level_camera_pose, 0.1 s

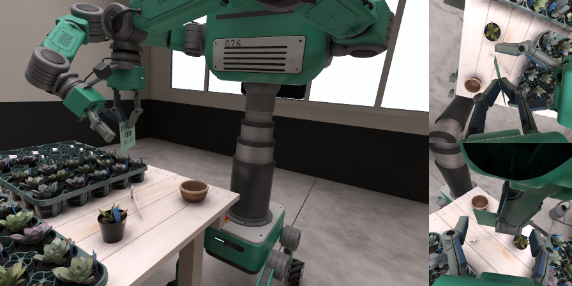R -215 130 562, 78 62 -2, -2 -1 -100, 104. L -202 107 561, 0 100 0, -100 0 2, 1. Camera 344, 2 24 97, 100 -7 0
R446533390578562498498499400104 L449527390500600500400500502001

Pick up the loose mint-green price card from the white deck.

R446532390578562498498499400104 L449527390500600500400500502000
